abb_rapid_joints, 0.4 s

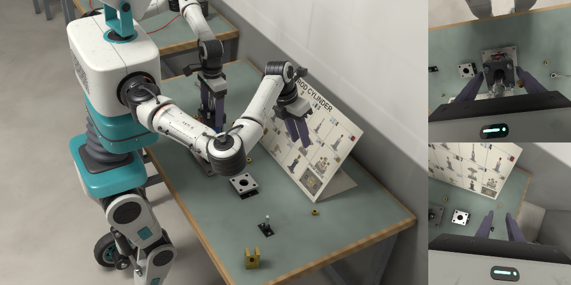R joints 99 76 -84 113 -100 92 24, 466 -407 308, 31 -13 -94, 17 -97 19, 36. L joints 100 3 -100 101 -82 79 -83, 343 -60 208, 0 -1 -100, -1 100 -1, 96. Torso joints 384. Base. Camera -292 -1310 1278, 35 68 -65, 89 -45 1
T_ROB_R: MoveAbsJ [98.9,76.2,-84.4,113.3,-99.7,92.2,24.4], vmax, fine, tool0;
T_ROB_R: g_MoveTo 36.3;
T_ROB_L: MoveAbsJ [100.3,2.9,-99.9,101.0,-81.6,78.7,-83.3], vmax, fine, tool0;
T_ROB_L: g_MoveTo 95.6;
Set_torso [383.8];
Set_base [0.0,0.0,0.0];

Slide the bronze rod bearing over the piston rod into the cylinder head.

T_ROB_L: MoveAbsJ [102.0,3.3,-97.9,101.1,-79.5,80.5,-83.5], vmax, fine, tool0;
Set_base [-0.1,0.0,0.0];
